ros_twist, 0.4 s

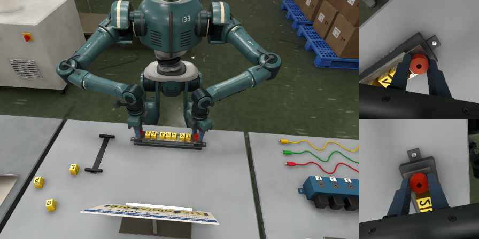R 413 -140 59, 0 0 -100, -99 14 0, 28. L 438 114 58, 0 0 -100, 80 60 0, 28. Base. Camera 1101 9 822, -71 3 -71, 2 100 2

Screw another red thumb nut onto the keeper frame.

right_twist: {linear: {x: -0.002, y: 0.001, z: 0.002}, angular: {x: 0.00, y: 0.00, z: -0.01}}
right_gripper: {position: 0.022}
left_twist: {linear: {x: -0.001, y: -0.002, z: 0.002}, angular: {x: 0.00, y: -0.01, z: -0.03}}
left_gripper: {position: 0.022}
cmd_vel: {linear: {x: 0.000, y: 0.000}, angular: {z: 0.000}}
